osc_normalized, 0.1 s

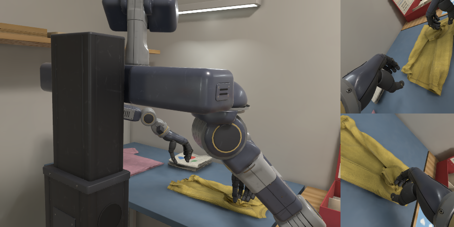R 434 -122 39, -21 0 -98, 98 0 -21, 30, tips 15 25 124, 21 70 125, 4 69 125, -12 70 121, -28 72 109. L 492 170 98, 13 -10 -99, -75 64 -16, 36, tips 15 -21 124, 21 -72 126, 4 -72 125, -12 -73 122, -28 -75 110. Base. Camera -490 -506 484, 79 60 -16, 61 -79 4

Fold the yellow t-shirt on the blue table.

[-0.046, -0.005, -0.006, 0.000, 0.000, 0.000, 0.37, 0.000, 0.000, 0.000, 0.000, 0.000, 0.000, 0.000, 0.000, 0.000, 0.000, 0.000, 0.000, 0.000, 0.000, 0.000, -0.023, -0.002, 0.003, 0.019, 0.013, -0.073, 0.25, 0.000, 0.000, 0.000, 0.000, 0.000, 0.000, 0.000, 0.000, 0.000, 0.000, 0.000, 0.000, 0.000, 0.000, 0.000, 0.000, 0.000, 0.000]
